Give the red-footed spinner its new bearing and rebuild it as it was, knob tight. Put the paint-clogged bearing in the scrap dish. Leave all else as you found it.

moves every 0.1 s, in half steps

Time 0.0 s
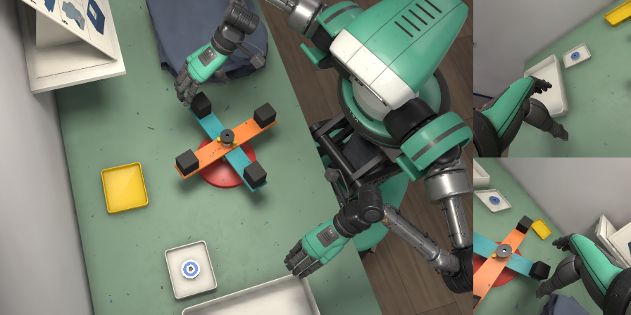C565 R497784433500600500416500446096t515488623i521606624m504606625r487607622l472604602e519777520 L561802337500600500584500554096t515512623i521394624m504394625r488393622l472396602e651796324

hold
R502492500 L502492500
R503474503500500502500e495500488 L503474503500500502500e493494504
R505456503e494494482 L503456503e490484508
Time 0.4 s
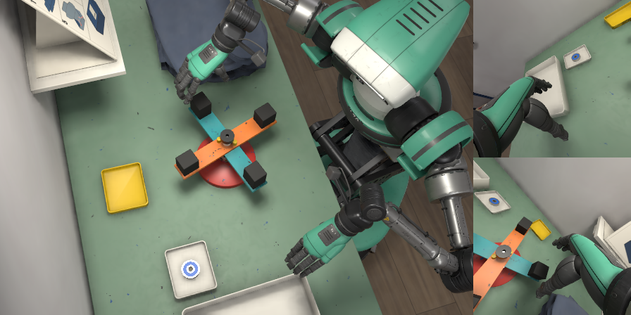C565 R497780433500600500416500446096t515488623i521606624m504606625r487607622l472604602e518777519 L561798337499600500584501554096t515512623i521394624m504394625r488393622l472396602e650795324

R505444503e497484479 L503444503e487474511
R504446501500500500500e499480477 L503448503e487470511
R500456500e503476486 L500456500e495468511
R498464500e506476491 L499464498e497470512
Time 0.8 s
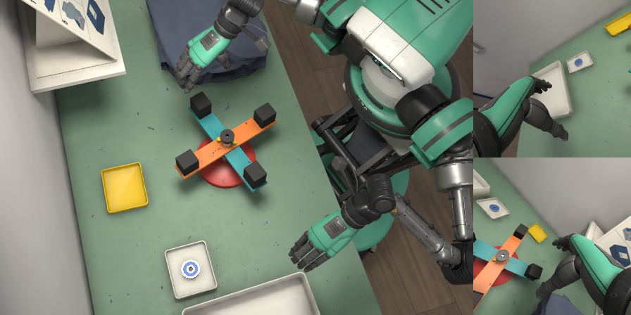C565 R498769433499600500416499446096t515488623i521606624m504606625r487607622l472604602e518772515 L562787337499600500584501554096t515512623i521394624m504394625r488393622l472396602e648789327

R498464500e507476489 L499464498e497470512
R499464498e506478485 L498464500e497470512
R497472497e506486485 L498472500e497476514
R497486497500500498500e507494487 L499486498500500498500e499484514
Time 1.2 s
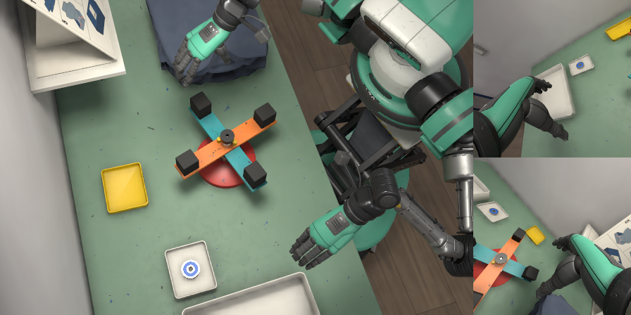C565 R498762433500600500416499446096t515488623i521606624m504606625r487607622l472604602e520768512 L561780337500600500584500554096t515512623i521394624m504394625r488393622l472396602e647783329

R496500499e502506490 L499500498e498498510
hold
hold
hold
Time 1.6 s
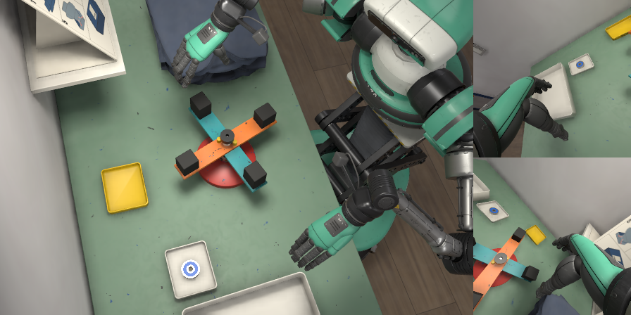C565 R497763432500600500416500446096t515488623i521606624m504606625r487607622l472604602e520769511 L561781337500600500584499554096t515512623i521394624m504394625r488393622l472396602e647783330

hold
Rm500499500
Ri498500500m500488501r500494501l500499500
Ri496500500m500457488r500467498l502482507
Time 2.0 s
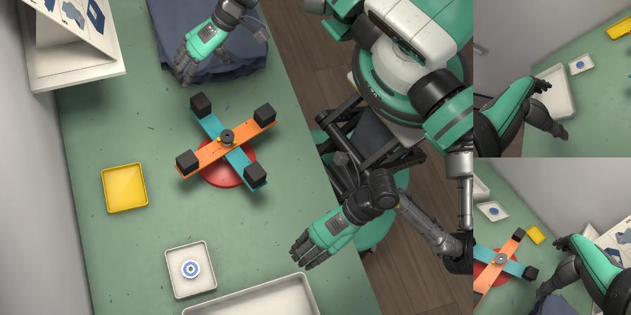C565 R497762433500600500416500446096t515488623i520606624m504598626r487602622l472603603e520769511 L561781337500600500584500554096t515512623i521394624m504394625r488393622l472396602e647783330

Ri495500500m502442464r502439474l505451500
Rm502457455r502446453l507438474
Ri498500500m502481466r504471452l505457454
Rr502493474l503486462
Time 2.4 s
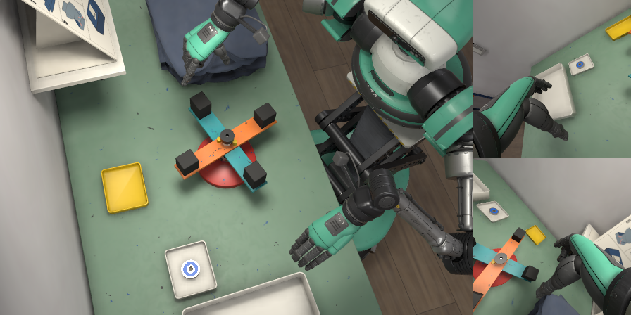C565 R497762433500600500416500446072t515488623i516605624m506544580r490540574l478538571e520769511 L561780337500600500584500554096t515512623i521394624m504394625r488393622l472396602e647783330

Rm500498493r500499492l501500481
Rm500500495r500500494l501501493
R506510491500498500500t500505501i500495501m500500497
R516532475500494500500t500510501i500490501e502500509
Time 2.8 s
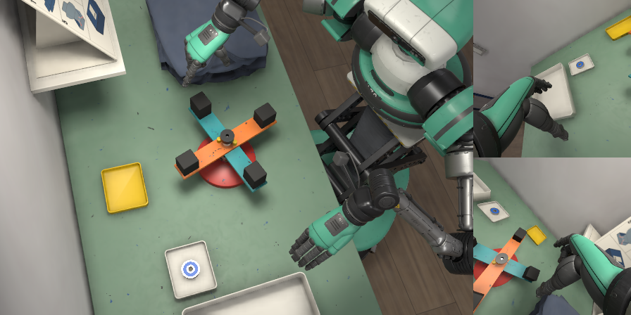C565 R498764431500600500416500445067t515491624i515602625m506543574r490540566l479539560e520769511 L561780337500600500584500554096t515512623i521394624m504394625r488393622l472396602e647783330

R528554460500490500500t500512501i500488501r500500499e501506504
R535568449500488500500t500513500i500487500e499522494
R539580440500486500500t500512500i500487500
R542582438500486500500t500513500i500488500
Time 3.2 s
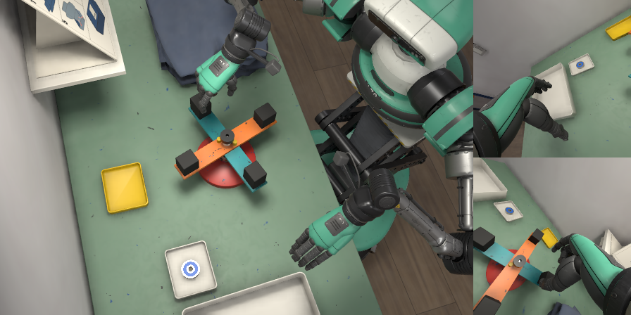C565 R505780420500600501422500438042t515507624i516585625m506543574r490540566l479539560e520773509 L561780337500600500584500554096t515512623i521394624m504394625r488393622l472396602e647783330

R538574445498486500500t500513500i500487500m500500499r500500499l500500499
R528554460498490501500t500501500i500499500m501500500r500501500l500499500
R519536474498494500500t499500500i500498500r500501500l500499500
R512520484500496500500t499500500i500502500r500500501
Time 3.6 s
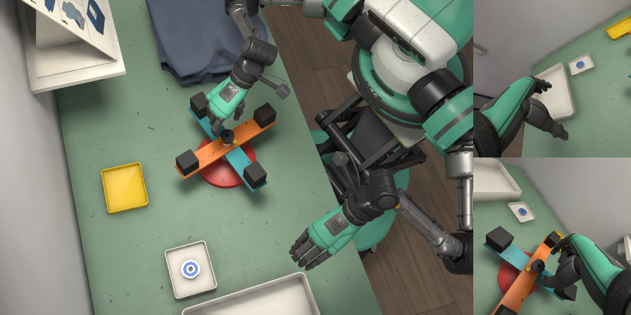C565 R511791412500600500426500433034t515512624i515579625m507543574r490541566l479538559e520779505 L561780337500600500584500554096t515512623i521394624m504394625r488393622l472396602e647783330

R506510491t500502500m499500500
Rm499500500l500501500
hold
hold
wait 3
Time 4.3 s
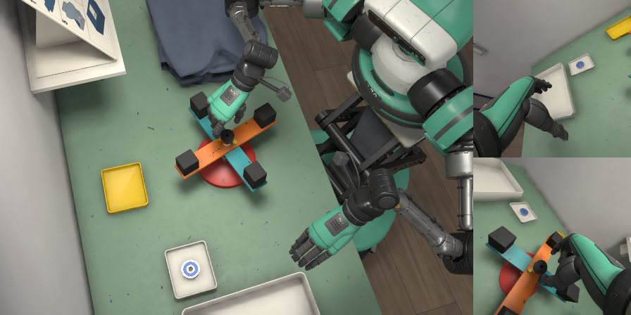C565 R511791411500600500426500432032t515514624i515579625m506543574r490540567l479539559e520780504 L561780337500600500584500554096t515512623i521394624m504394625r488393622l472396602e647783330

R501514502t500502500i499498500
R501530502t500508499i500493499m500500499r500500499
R500538500t500502500i500498500m501500500
R500536500t501509499i501491499m500500499l500500499
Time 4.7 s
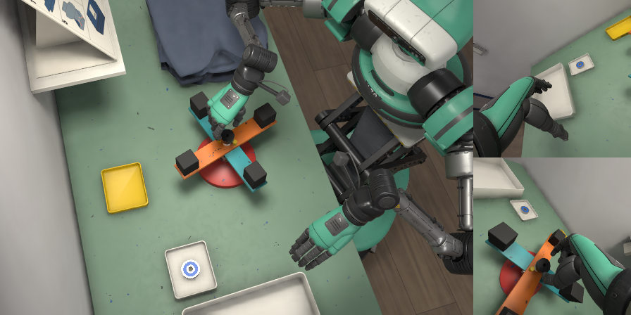C565 R511797411500600500426500432025t515519624i515575625m506543574r490540566l479539559e521782506 L561780337500600500584500554096t515512623i521394624m504394625r488393622l472396602e647783330

R502532500t500498501i500502501m500500501l501500500
R502528500t500501500i500499500
R500518500t500503500i500497500l500500501
R500510502t500505500i500495500
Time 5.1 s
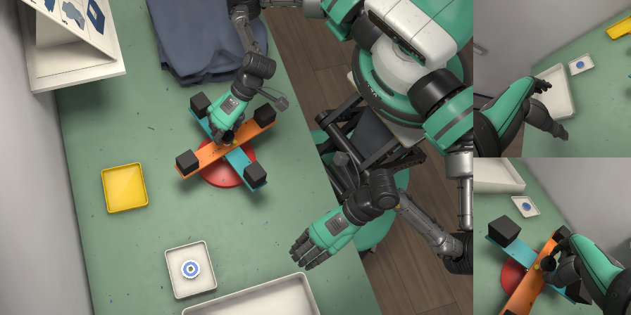C565 R511803411500600500426500432022t515521624i516573625m506543574r490540566l479539559e522784508 L561780337500600500584500554096t515512623i521394624m504394625r488393622l472396602e647783330

R502502500498498500500
Rt500506499i500494499m500500499
R500500500500498500500t502522494i503479494m500500497r500500498l501500498
R500500500500496500500t504536486i505465486r500500497
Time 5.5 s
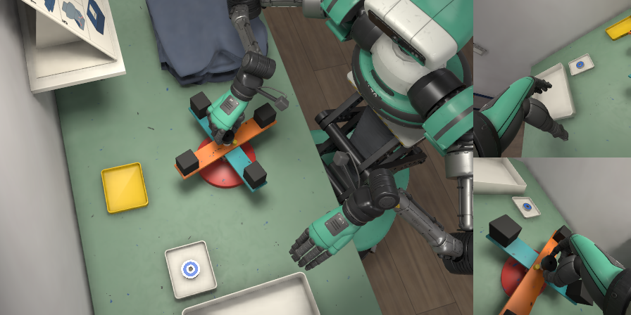C565 R512803411500600500427500431018t515524624i516570625m506543573r490540565l479539559e522785508 L561780337500600500584500554096t515512623i521394624m504394625r488393622l472396602e647783330

R500500500500494500500t505539483i506462483m500500497r500500497l501500497
R500500500500492500500t505540483i505462482m500500497r500500497
R500500500500486500500m500500497r500500497l501500498
R500500500500476500500m500500497r500500497l500500498e501494515
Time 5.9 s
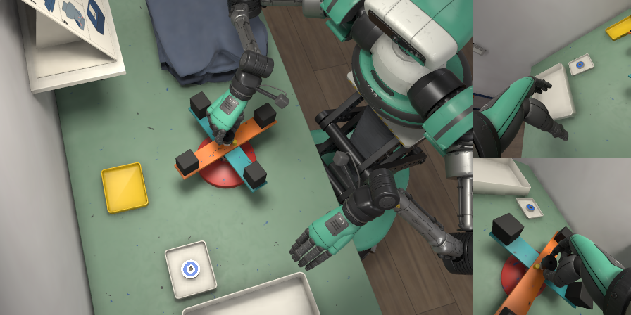C565 R512803411500600500432500426016t515525624i516569625m506543569r490540562l479539556e522785510 L561780337500600500584500554096t515512623i521394624m504394625r488393622l472396602e647783330

R500500500500458500500m500500497r500500497l500500498
R500500498500442500500
R502500499500424500500t500538483i507461482m500500497r500501497l500501498
R504500499500412500500
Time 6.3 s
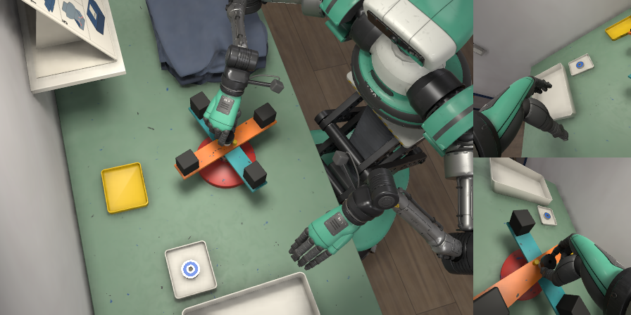C565 R511803412500600500466500406014t523527624i514569625m506543566r490540559l479540554e523784514 L561780337500600500584500554096t515512623i521394624m504394625r488393622l472396602e647783330

R505500497500410500500t494537484m500501498l500501498
R505500497500418500500
R504500499498438500500t495537484m500501498r499501499l500501498
R502500499498460500500 L500500500
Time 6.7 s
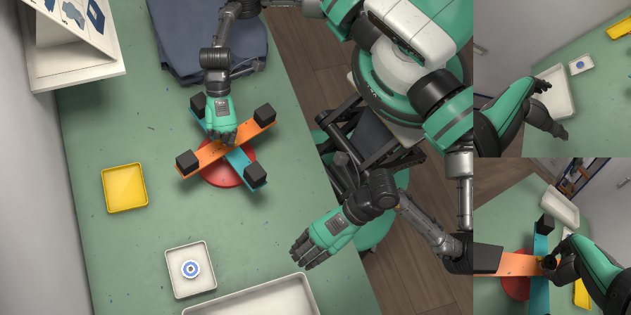C565 R511803411500600499522499403016t517526624i514569625m506544564r490541557l478541552e522786509 L561780337500600500584500554096t515512623i521394624m504394625r488393622l472396602e647783330

R502500500500480500500
Rr500502499
hold
hold
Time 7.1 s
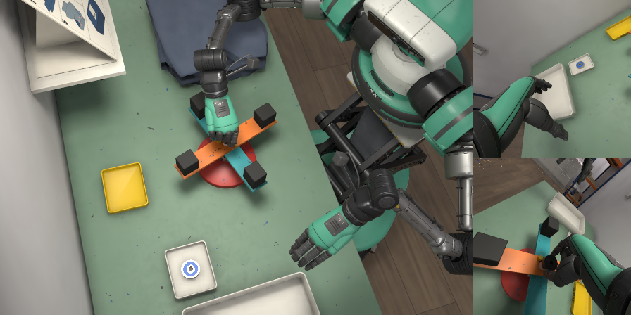C565 R512803411500600499531499405016t515526624i515570625m506545563r490543556l478542551e522786508 L561781337500600500584500554096t515512623i521394624m504394625r488393622l472396602e647783330

R500502498t500520494i503478494
R501504494t501500500i500499500r500499500
R502504490t500499500i500501500
R504504484i500502500
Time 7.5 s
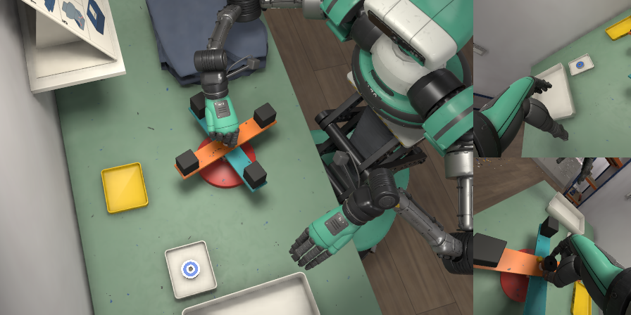C565 R512803411500600499531499405021t515521625i514569625m506545563r490542556l478542551e522786507 L561780337500600500584500554096t515512623i521394624m504394625r488393622l472396602e647783330

R497502477t500501499i500503500
R491502469t500503499i500504500
R488504464t499498499i500509500m500499504r500499502l501498502
R495504462t499502499m500498507r500498506l501498505
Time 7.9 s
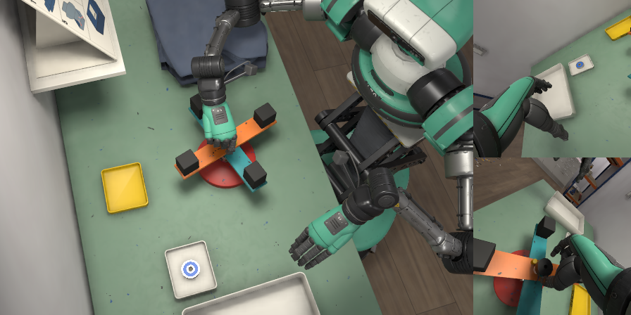C565 R510804406500600500531500405034t514510624i514575625m506544563r490542556l478541551e521786502 L561780337500600500584500554096t515512623i521394624m504394625r488393622l472396602e647783330

R507502463t500505499i500504500m500499509r500499505l500499504
R518500467500500500500t502509500i501500500l500499503
R530500478t505511500m500501504r500501504l500500502e499496487
R537500491t508511501m500501502
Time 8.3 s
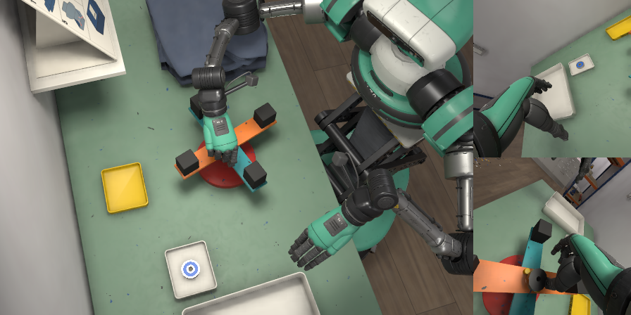C565 R512804399500600500531500405034t507512623i515579625m506543572r490541562l478539556e520786497 L561781337500600500584500554096t515512623i521394624m504394625r488393622l472396602e647783330

R542500506t512509501m500500502l500500502
R538500523t514503501r500500502
R518500535t513496501l500500502
R501500537t508492501r500499501
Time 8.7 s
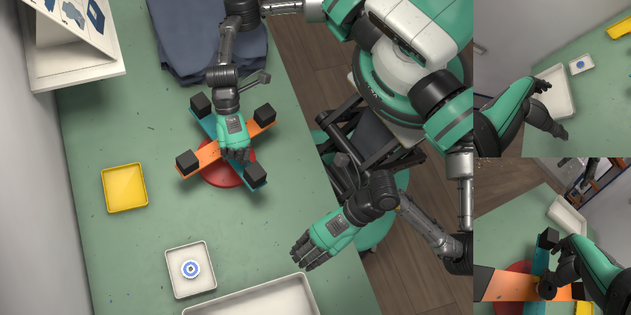C565 R519804402499600500532500405020t519526623i515579625m506543574r490541565l478539558e521786500 L561781336500600500584500554096t515512623i521394624m504394625r488393622l472396602e647783330

R486500532t503490502
R478500523t498489501l501500501
R472500514t495489501
R472500504t493491500
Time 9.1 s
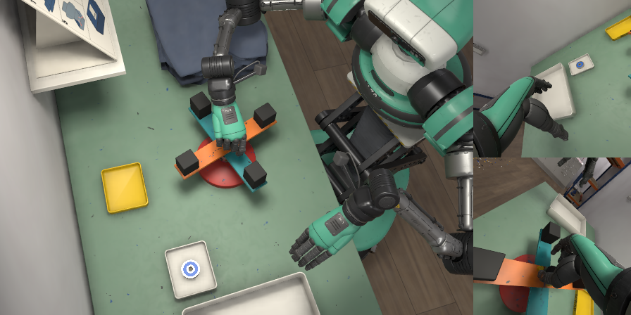C565 R516803407500600500531500405030t526516624i515579625m506543574r490540566l479539559e521786505 L561780337500600500584500554096t515512623i521394624m504394625r488393622l472396602e647783330

R470500495t491494500
R475500486t490499500
R481502477t488504500
R489502470t490508500
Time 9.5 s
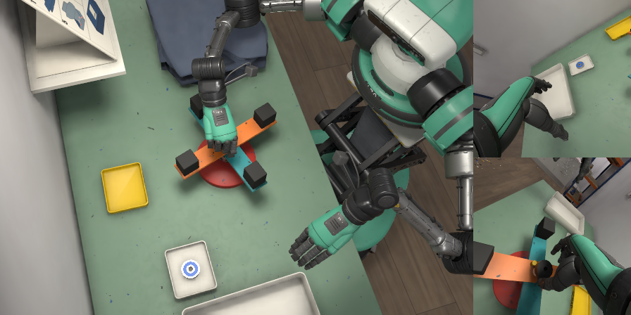C565 R510804405500600500531500405041t517505624i515579625m506543574r490540566l479539559e521786501 L561780337500600500584500554096t515512623i521394624m504394625r488393622l472396602e647783330

R504500468t493511500
R515500471t498512500
R528500478t502512500
R535500490t505510500
